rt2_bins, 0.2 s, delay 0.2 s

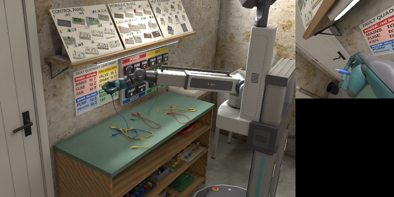R 661 556 378, -9 94 -33, 99 5 -12, 0, tips 17 36 104, 20 58 105, 7 33 70, -8 29 64, -17 31 57. Base. Camera -435 1900 1027, 48 -79 -37, -85 -53 2

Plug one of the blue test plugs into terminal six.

0 127 132 93 108 122 136 255 128 128 128 128 128 128 128 128 128 128 128 128 128 128 128 128 128 128
